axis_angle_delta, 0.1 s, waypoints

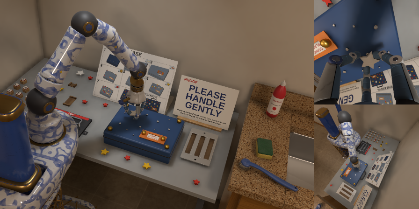R 362 -292 121, 0 1 -100, 87 49 0, 35, tips 0 -25 147, 21 12 147, -23 14 146. Base. Camera -855 -627 1215, 76 15 -63, 26 -96 9

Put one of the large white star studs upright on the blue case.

position: 0.0 -0.1 -0.8; rotation: -0.88 -0.37 -0.30 0.4; gripper: 2.1; thumb: 0.0 0.4 -0.1; index: -0.4 -0.3 -0.1; middle: 0.3 -0.2 -0.1
base: 0.0 0.0 0.0
